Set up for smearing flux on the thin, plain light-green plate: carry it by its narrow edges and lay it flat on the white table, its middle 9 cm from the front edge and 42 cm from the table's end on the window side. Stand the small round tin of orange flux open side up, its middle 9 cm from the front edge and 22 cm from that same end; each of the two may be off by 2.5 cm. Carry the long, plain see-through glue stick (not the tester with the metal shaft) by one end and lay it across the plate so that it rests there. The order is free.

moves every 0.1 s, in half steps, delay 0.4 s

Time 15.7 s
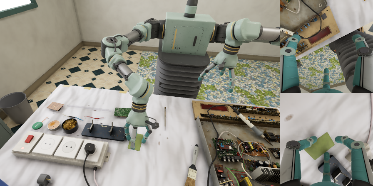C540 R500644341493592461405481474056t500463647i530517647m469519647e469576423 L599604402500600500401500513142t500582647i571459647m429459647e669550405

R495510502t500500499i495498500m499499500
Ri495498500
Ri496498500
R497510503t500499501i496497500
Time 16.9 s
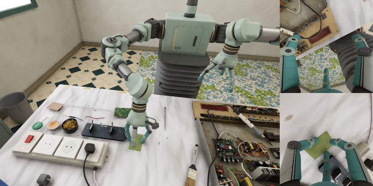C540 R500645341493592460405481474041t500466646i516509647m472517646e469576423 L599604402500600500401500513142t500582647i571459647m429459647e669550405

Ri495497500
Ri495497500
Rt500500501i498499499
Rt500503499i496497496m504497499
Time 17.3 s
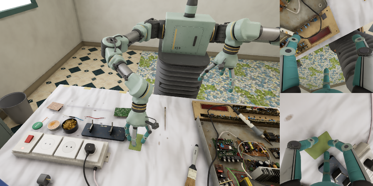C540 R500645341493592460405481474036t500466646i510506647m472517646e469576423 L599604402500600500401500513142t500582647i571459647m429459647e669550405

Rt500507498i493495494m508494497
Rt500509498i491495494m511493497
R497510503i494496496
Ri497498498 L499498502
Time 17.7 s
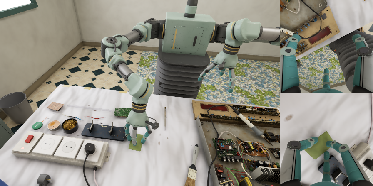C540 R500645341493592460405481474033t500466646i506504647m472517646e469576423 L599604402500600500401500513142t500582647i571459647m429459647e669550405

hold
R495510502
hold
hold
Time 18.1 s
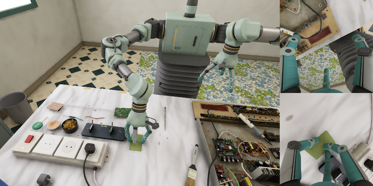C540 R500645341493592460405482474028t500467646i498498640m476519646e469576423 L599604402500600500401500513142t500582647i571459647m429459647e669550405

R495490502
R493470508
R486452531
R479446563t500505498i503502502m502492498
R466460596t500503499i505504504m499494499
R458480617
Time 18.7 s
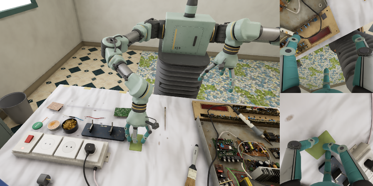C540 R500645341493592461405482474028t500467646i497498640m477520646e468576423 L599604402500600500401500513142t500582647i571459647m429459647e669550405

R454494626t500504499i502501502m502494499
R454498626t500505499i499499499m505494498
R454500626t500506498i498498498m506494497
R454498626t500507498i497498498m507493497
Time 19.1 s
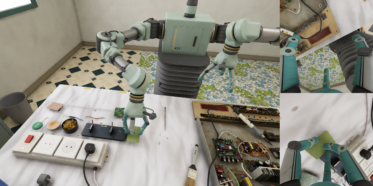C540 R497637349492591460405481474027t500467646i499500642m476519646e461570430 L599604402500600500401500513142t500582647i571459647m429459647e669550405

R454498626t500508498i497498498m508492497
R456498629t500507498i498499499m506492497
R456500627t500506498i501500500m505493498
R458502623t500505498i502501501m503493498
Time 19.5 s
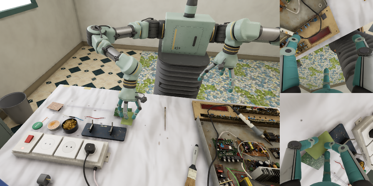C540 R488637371492591460405480474028t500467646i501500643m475518646e446569446 L599604402500600500401500513142t500582647i571459647m429459647e669550405

R465516600t500504499i503502502m502494499
R476530572t500503499i503502502m501495499
R486538540
R495536517
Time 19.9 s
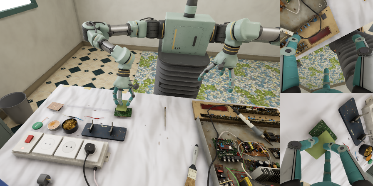C540 R480637394492591460405481474028t500467646i499499641m476519646e436570466 L599604402500600500401500513142t500582647i571459647m429459647e669550405

R500522504
hold
hold
hold
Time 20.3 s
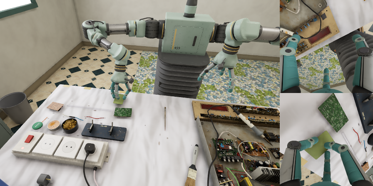C540 R474642408492591460405481474029t500466646i502501643m475518646e431574481 L599604402500600500401500513142t500582647i571459647m429459647e669550405

hold
Ri501501500
R501496503t500501500i509505503m499497500
R501494503t500496500i523513504m494500500
R502490501t500493501i531518503m491502501
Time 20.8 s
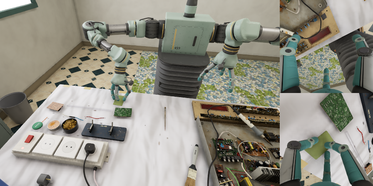C540 R474645408492592461405481474029t500467646i502501643m474518646e431575481 L599604402500600500401500513142t500582647i571459647m429459647e669550405

R502476501t500493501i526515501m492504501
R500462500500502500500t500495500m495503500
R498452495501514498500t500498500
R494454489502528494500
R490464483504546491500e505482470
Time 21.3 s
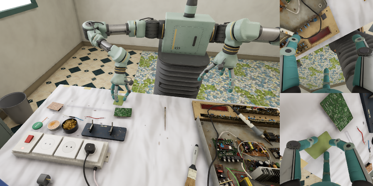C540 R474645409492592461405481474047t500464646i520511647m470518646e431574481 L599604402500600500401500513142t500582647i571459647m429459647e669550405

R490478483505558487500e509484461
R488488480506566485500e511484455
R488494482506568485500e510492459
R487494480506568485500
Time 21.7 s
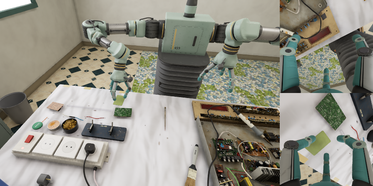C540 R473638408491592462403482481066t500459647i535520647m465520646e432572481 L599604402500600500401500513142t500582647i571459647m429459647e669550405

R485494479506568485500
R485494479506568485500
R485496479506566485500
R485496479506566485500
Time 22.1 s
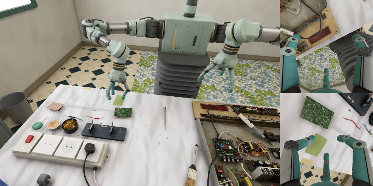C540 R471636404486594470402491518066t500459647i536521647m465520646e433570475 L599605402500600500401500513142t500582647i571459647m429459647e669550405

R485496479506566485500
R485494479506568485500
R485494479506568485500
R485494479506568485500
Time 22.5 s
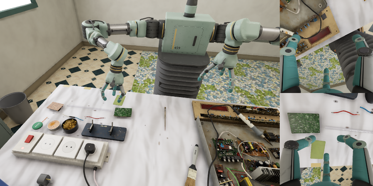C540 R468635401484597480417498556066t500459647i536521647m465520646e435570469 L599604402500600500401500513142t500582647i571459647m429459647e669550405

R485496479508566486500
R484498481506566485500
R486498481506566485500
R487500484505564487500
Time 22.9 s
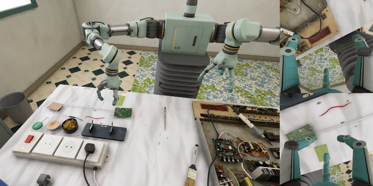C540 R465635397488599489447502585066t500459647i536521647m465520646e437570464 L599604402500600500401500513142t500582647i571459647m429459647e669550405

R490504487504558489500
R491516490503540493500
R494526493
R497522497
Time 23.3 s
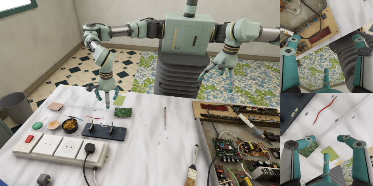C540 R462635393494600497485502599066t500459647i536521647m465520646e438572460 L599604402500600500401500513142t500582647i571459647m429459647e669550405

hold
R500500500
hold
hold
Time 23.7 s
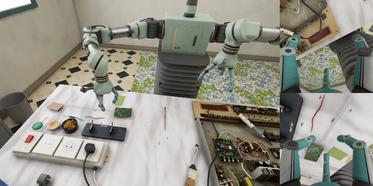C540 R460638391500600501513499599066t500459647i536521647m465520646e439574458 L599604402500600500401500513142t500582647i571459647m429459647e669550405

hold
hold
R504496501
R504496500
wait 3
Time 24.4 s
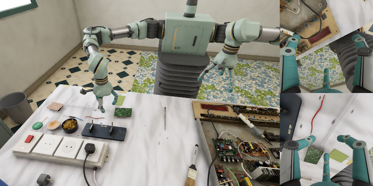C540 R460640391500600501513499599066t500459647i536521647m465520646e439575458 L599604402500600500401500513142t500582647i571459647m429459647e669550405

R505504498500498500500t500505500i496498500m503498500
R509512495t500512500i489494500m510494500
R511524494t500512500m510494500
R509530495500498500500t500501500i496498500m504498500
R505528498t500507498i491495497m508495498
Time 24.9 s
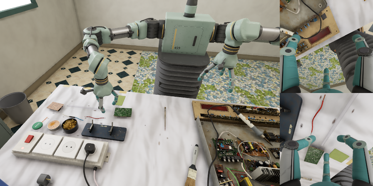C540 R460639390500600501513499599066t500459647i536521647m465520646e439575458 L599604402500600500401500513142t500582647i571459647m429459647e669550405

R502520501t500503500i497498500m503498500
Rt500507498i492495497m507496498
R501502503t500513495i485491493m515491493
Rt500502499i497498499m503498499
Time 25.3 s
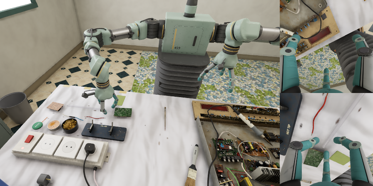C540 R462644389500600501511499599047t500468647i527516647m473516646e440577456 L599605402500600500401500513142t500582647i571459647m429459647e669550405

Rt500496502i505503503m496503503
hold
hold
hold
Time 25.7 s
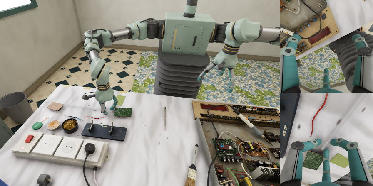C540 R462646389500600501511499599021t500480643i515509642m484509643e440578456 L599604402500600500401500513142t500582647i571459647m429459647e669550405

Rm499500500
hold
hold
hold
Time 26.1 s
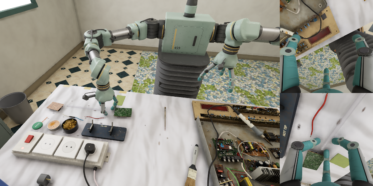C540 R462646389500600501511499599037t500473646i523513647m478513647e440578456 L599604402500600500401500513142t500582647i571459647m429459647e669550405

hold
Rt500505500i495497500m505497500
hold
Rt500505500m505497500
Rt500505500i495497500m505497500
Rt500505500i495497500m505497500
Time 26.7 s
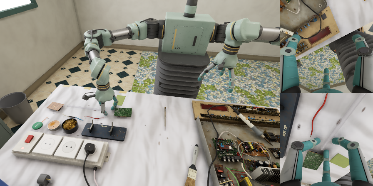C540 R462646389500600501511499599038t500473646i523513647m477513647e440578456 L599604402500600500401500513142t500582647i571459647m429459647e669550405

Rt500505500i495497500m505497500
Rt500505500i495497500m505497500
Rt500505500i495497500m505497500
Rt500503500i495497500m505497500
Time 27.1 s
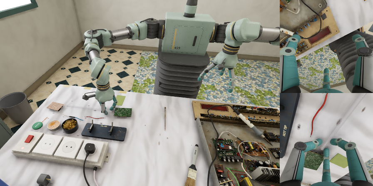C540 R462646389500600501511499599024t500480647i517510647m483510647e440578456 L599604402500600500401500513142t500582647i571459647m429459647e669550405

R504500501t500499499i494496499m506497499
Rt500499499i494496499m501499499
R502502501i494496499
R502502501i494496499
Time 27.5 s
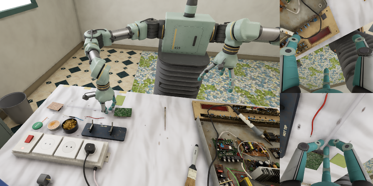C540 R462646389500600501511499599013t500484647i512507648m488507647e440578456 L599604402500600500401500513142t500582647i571459647m429459647e669550405

Rt500508497i491494494m509494495
Rt500515493i483489487m519489488
Rt500522488i476485479m526485480
hold
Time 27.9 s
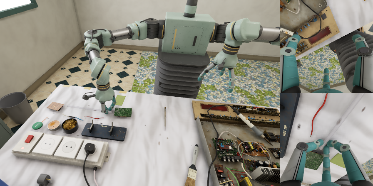C540 R462646389500600501511499599009t500482647i507505647m491505647e440578456 L599604402500600500401500513142t500582647i571459647m429459647e669550405

hold
R501502503
hold
hold
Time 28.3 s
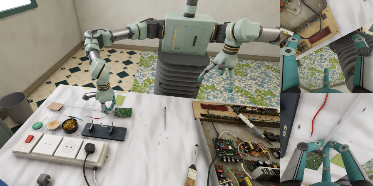C540 R462647389500600501511499599003t500485646i505504646m494503645e440579456 L599605402500600500401500513142t500582647i571459647m429459647e669550405

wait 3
R503486503
R507470505500500500500
R525452514
R548446525500502500500
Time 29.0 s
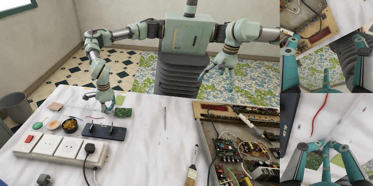C540 R462647389500600500511500599003t500485646i504504646m494503645e440579456 L599604402500600500401500513142t500582647i571459647m429459647e669550405

R577460539
R597478549500504500500
R610494554500504500500
R613498557500504500500
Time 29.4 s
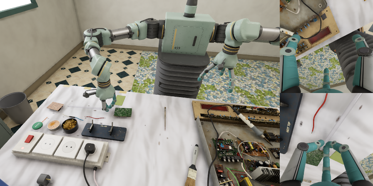C540 R464642390500600500511500599003t500485646i504504646m494503645e440577456 L599605402500600500401500513142t500582647i571459647m429459647e669550405

R613500556500504500500
R608502553500504500500
R584518542
R557532531
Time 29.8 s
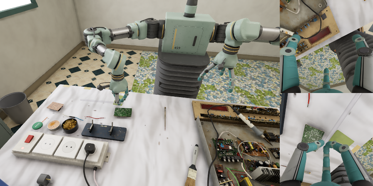C540 R480638398500600500513500599003t500485646i504504645m494503645e440576457 L599604402500600500401500513142t500582647i571459647m429459647e669550405

R528538515
R512534509
R503520503501500498500
hold
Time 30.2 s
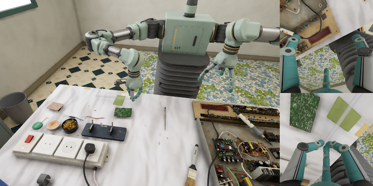C540 R498640407500600500515500599003t500485646i504504645m494503645e443578452 L599604402500600500401500513142t500582647i571459647m429459647e669550405

R500500500
hold
Ri478486481
hold
